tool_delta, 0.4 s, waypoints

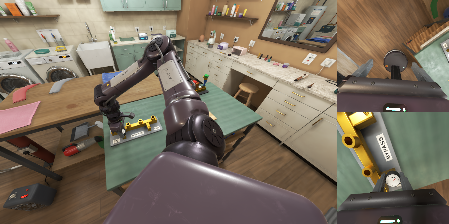R -269 553 395, 0 100 0, 12 0 -99, 39. L -424 281 -39, 0 100 0, 34 0 94, 110. Base. Head -70 44. Camera 615, 0 69 72, 100 0 0

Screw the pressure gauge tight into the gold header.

R499500498500500499521 L500500500500500500500 B500500500
